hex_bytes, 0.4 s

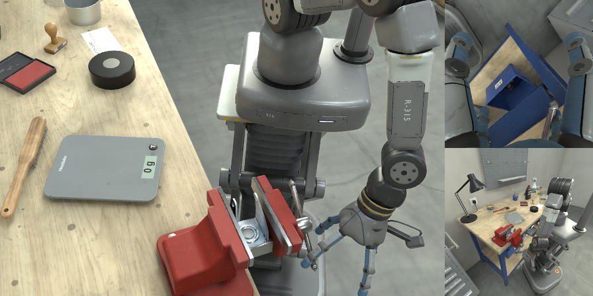R 231 751 435, -27 94 -21, -90 -33 -30, 126, tips 0 -73 123, 73 0 123, 0 77 121, -73 0 123. Camera 1631, 2 73 69, 100 -2 0

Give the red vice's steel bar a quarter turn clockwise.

77B7CD84D8008008001328008008008008008008007D280D800800800
